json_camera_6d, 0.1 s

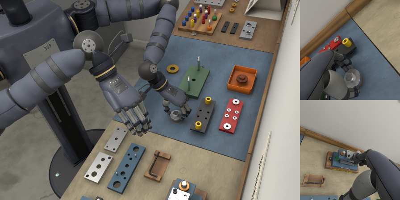R -47 41 779, 10 66 74, 68 50 -54, 96, tips 15 -12 123, 21 106 124, 4 106 125, -13 107 122, -28 104 102. L 104 57 1125, 12 66 74, -90 -23 36, 41, tips 15 -17 124, 24 -73 125, 6 -74 125, -10 -41 64, -22 -40 58. Camera 915, -10 -66 -74
{"right": {"position": [-0.047, 0.041, 0.779], "rotation": [0.726, -0.559, 0.400, 0.680, 0.500, -0.535], "gripper": 0.096, "thumb": [0.015, -0.012, 0.123], "index": [0.021, 0.106, 0.124], "middle": [0.004, 0.106, 0.125], "ring": [-0.013, 0.107, 0.122], "little": [-0.028, 0.104, 0.102]}, "left": {"position": [0.104, 0.057, 1.125], "rotation": [-0.410, 0.709, -0.574, -0.905, -0.234, 0.356], "gripper": 0.041, "thumb": [0.015, -0.017, 0.124], "index": [0.024, -0.073, 0.125], "middle": [0.006, -0.074, 0.125], "ring": [-0.010, -0.041, 0.064], "little": [-0.022, -0.040, 0.058]}}

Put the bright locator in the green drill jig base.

{"right": {"position": [-0.047, 0.041, 0.780], "rotation": [0.726, -0.560, 0.400, 0.680, 0.500, -0.536], "gripper": 0.096, "thumb": [0.015, -0.012, 0.123], "index": [0.021, 0.106, 0.124], "middle": [0.004, 0.106, 0.125], "ring": [-0.013, 0.107, 0.122], "little": [-0.028, 0.104, 0.102]}, "left": {"position": [0.103, 0.056, 1.124], "rotation": [-0.410, 0.709, -0.573, -0.905, -0.234, 0.356], "gripper": 0.025, "thumb": [0.017, -0.046, 0.117], "index": [0.022, -0.059, 0.122], "middle": [0.006, -0.061, 0.121], "ring": [-0.010, -0.041, 0.061], "little": [-0.021, -0.040, 0.057]}}
